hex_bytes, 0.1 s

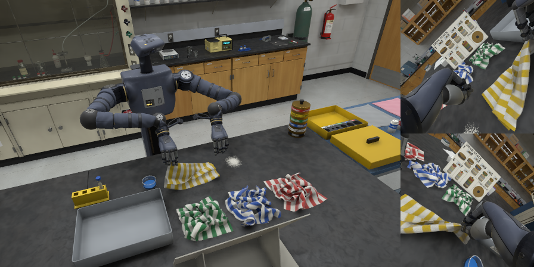R -166 768 989, 8 98 -19, 39 -21 -90, 0, tips 16 41 124, 23 53 127, 6 50 126, -13 47 122, -27 49 110. L 44 767 1059, 3 98 -20, -11 21 97, 0, tips 14 -51 121, 23 -54 127, 5 -41 121, -12 -51 121, -27 -53 109. Base. Camera 899, -3 52 85, 100 5 0

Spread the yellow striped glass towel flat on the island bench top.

7F286B7997E87FF7FFFFF8008008008008008008008008008008008008008008007F378E79E817802800FFF7F88278048057EB805800800800800800800800800800800800800
